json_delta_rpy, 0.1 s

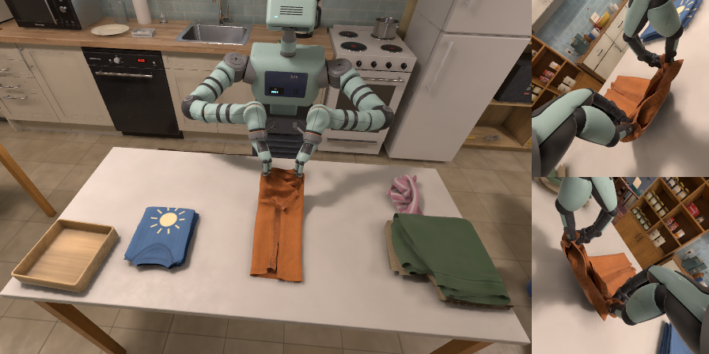R 587 -51 946, 6 2 -100, 94 34 7, 1, tips 13 35 103, 17 49 104, 4 49 104. L 583 70 947, 7 -2 -100, -95 31 -7, 0, tips 15 -37 102, 18 -47 105, 5 -45 103. Base. Camera 1299 -9 1610, -72 -4 -70, -8 100 2

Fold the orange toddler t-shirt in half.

{"right": {"position": {"x": 3.3, "y": -0.5, "z": 4.9}, "rotation": {"roll": 0.0, "pitch": 0.1, "yaw": -0.2}, "grip": 0.00}, "left": {"position": {"x": 3.1, "y": 0.5, "z": 4.8}}}
